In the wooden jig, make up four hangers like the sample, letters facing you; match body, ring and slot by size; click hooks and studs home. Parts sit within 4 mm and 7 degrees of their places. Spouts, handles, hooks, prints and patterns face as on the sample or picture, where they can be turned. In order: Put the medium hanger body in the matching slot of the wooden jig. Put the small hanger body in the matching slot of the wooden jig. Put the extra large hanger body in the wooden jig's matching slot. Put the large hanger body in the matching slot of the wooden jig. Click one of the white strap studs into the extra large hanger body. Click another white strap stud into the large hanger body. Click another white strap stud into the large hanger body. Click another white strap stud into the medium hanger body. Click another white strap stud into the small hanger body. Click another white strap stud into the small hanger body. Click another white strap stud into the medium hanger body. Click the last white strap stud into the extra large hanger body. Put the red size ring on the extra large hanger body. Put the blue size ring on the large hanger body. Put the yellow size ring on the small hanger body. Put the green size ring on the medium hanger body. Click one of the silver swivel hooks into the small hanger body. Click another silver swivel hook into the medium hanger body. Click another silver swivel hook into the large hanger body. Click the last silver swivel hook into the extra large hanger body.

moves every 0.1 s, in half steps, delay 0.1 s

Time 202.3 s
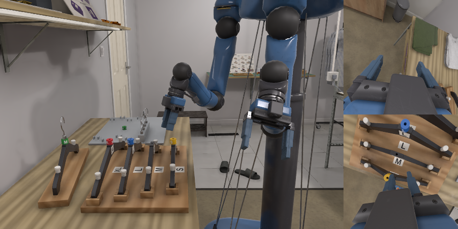C515 R489587524472594483454503589034e547574587 L553571413475577441404473506094e591580501

R451494595500504500500
R451498595
R453500596502502500500
R453502596504504499500
R452504598504504499500
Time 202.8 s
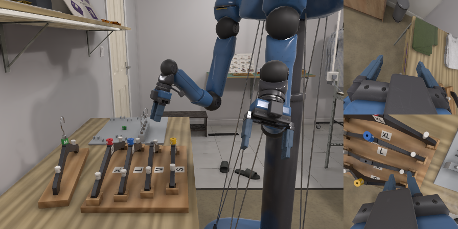C515 R476586551471594483456502590034e546577598 L553571413475577441404473506094e591580501

R453506596504504499500
R453506596504504499500
R453506596504502499500
R453506596504502499507
R453508596504504499500
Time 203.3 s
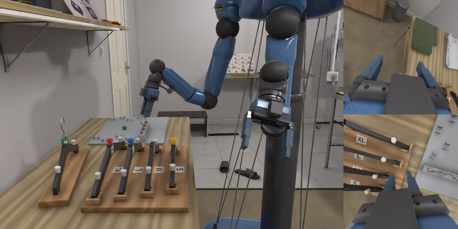C515 R462588577472595487459500591034e542577605 L553571413475577441404473506094e591580501

R452510598504504499500
R453510596505504497500
R453510594503504497500
R453512596503504495500
R453514596503504495500
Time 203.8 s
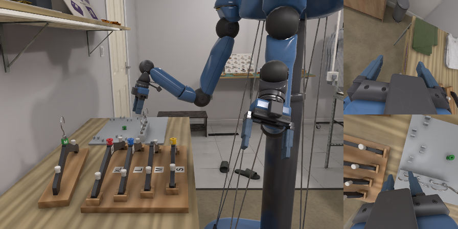C515 R449591604475596491462499592041e534575612 L553571413475577441404473506094e591580501

R453516594504502493500
R455518594504502493500
R455520594502504492500
R456522592502504492500
R456526592501504494500
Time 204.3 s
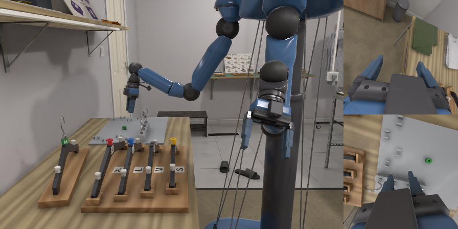C515 R435597633483598493464500593041e519567623 L553571413475577441404473506094e591580501

R456532590503504497500
R458540585503502497500
R461548577502502499500
R470556557
R482558535
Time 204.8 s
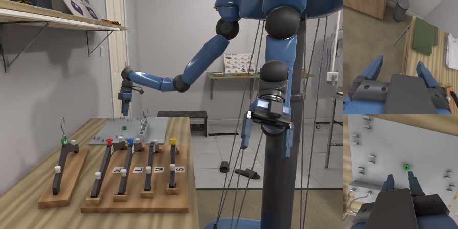C515 R425609655486599494467501594041e509557633 L553571413475577441404473506094e591580501

R491548514
R498534501
R500516498
R500504498
hold
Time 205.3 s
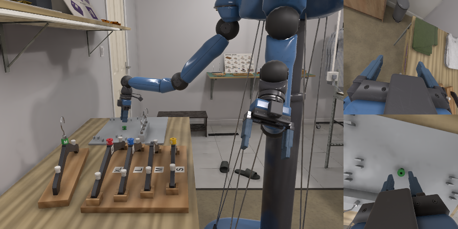C515 R424617657485599495467500594041e508556634 L553571413475577441404473506094e591580501

hold
R498516500500502498500
R498534500
R500536500
R500532500
R500528500
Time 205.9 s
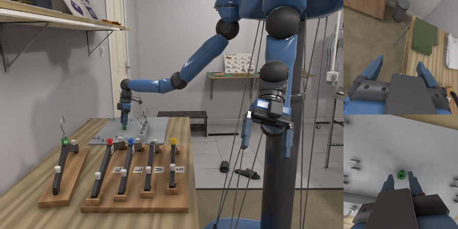C515 R423623657486599495467500595041e507555634 L553571413475577441404473506094e591580501

R502522500
R500512500
hold
R500498500
R502498500500500500460
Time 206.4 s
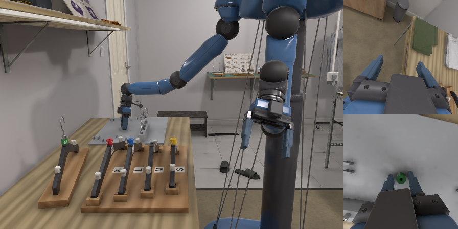C515 R423628657486599495467500595041e506554634 L553571413475577441404473506094e591580501

hold
hold
hold
hold
hold
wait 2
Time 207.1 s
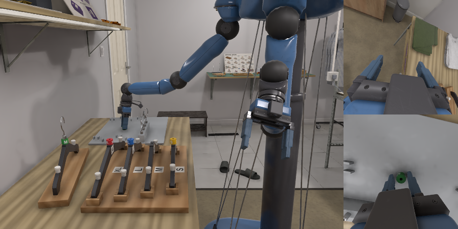C515 R423628657486599495467500595029e506555634 L553571413475577441404473506094e591580501

R500500500
hold
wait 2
R500496500 L500496500
R500486500e500486500 L500486500e500486500
R500472500e500470500 L500472500e500470502
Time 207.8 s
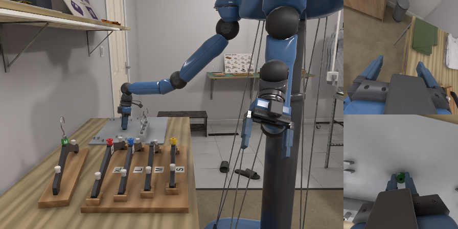C515 R423627657486599495467500595024e506555634 L553570413475577441404473506094e591580501

R500458500e500460500 L500458500e500460500
R502448500e502462500 L502450500e497458493
R502450500e502462500 L502450500e497458493
R500458500e500460500 L500458500e499460498
R500462500e500460500 L500462500e500460500
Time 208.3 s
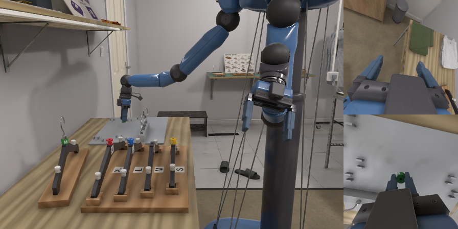C515 R423614657486599495467500595024e506543634 L553557413475577441404473506094e590568500

R500462500e500460500 L500462500e500460502
R500460500e500460500 L500460500e500460500
R500458500e500460500 L500460500e500460500
R500458500e500460500 L500460500e500460500
R500462500e500460500 L502462500e500460502
